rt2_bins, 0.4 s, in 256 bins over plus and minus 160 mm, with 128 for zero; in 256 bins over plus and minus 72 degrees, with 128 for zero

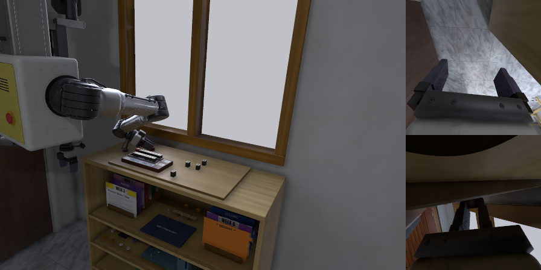R 544 1 836, 59 -60 -54, 71 70 0, 19. L 278 353 694, 0 0 -100, 0 -100 0, 94. Base. Camera -394 -975 1326, 79 54 -29, 58 -81 6

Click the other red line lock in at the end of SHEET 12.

0 126 128 140 135 135 127 255 128 128 128 128 128 128 0 128 128 128
